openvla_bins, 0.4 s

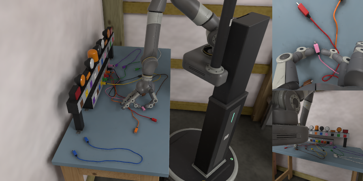R 39 101 1397, -12 94 32, -97 -4 -25, 19, tips 0 -22 158, 30 121 160, 0 20 160, -30 120 161. Base. Camera 1778, 0 -80 -60

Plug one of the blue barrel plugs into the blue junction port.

128 126 127 128 128 128 35 128 129 128 128 128 128 128 128 128 128 129 127 128 128 128
